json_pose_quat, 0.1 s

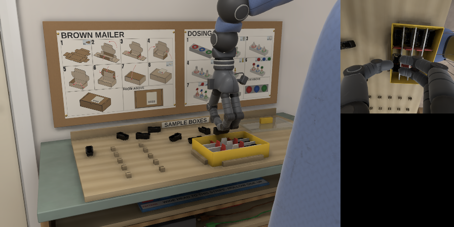R 637 -100 85, -1 0 -100, -100 7 1, 14, tips 0 -21 160, 15 15 161, -15 15 160. Base. Camera -125 426 364, 88 -41 -25, -42 -91 -1
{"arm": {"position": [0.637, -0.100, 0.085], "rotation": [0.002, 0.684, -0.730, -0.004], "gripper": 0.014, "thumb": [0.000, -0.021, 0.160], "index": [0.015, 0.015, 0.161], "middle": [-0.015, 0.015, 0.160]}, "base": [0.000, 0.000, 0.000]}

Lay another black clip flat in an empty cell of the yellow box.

{"arm": {"position": [0.637, -0.100, 0.082], "rotation": [0.002, 0.683, -0.730, -0.004], "gripper": 0.000, "thumb": [0.000, -0.014, 0.155], "index": [0.015, 0.009, 0.158], "middle": [-0.015, 0.010, 0.157]}}
